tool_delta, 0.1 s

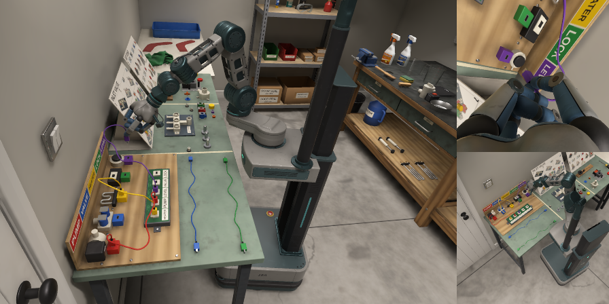R -349 659 983, -62 76 -19, -78 -61 9, 0, tips 0 21 128, 8 0 156, 0 -19 96, -9 0 156. Base. Camera 834, 5 59 80, 100 -8 0

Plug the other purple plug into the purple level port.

R484476541493493482501t500507493i482500488m500495503r519500488 B500500500
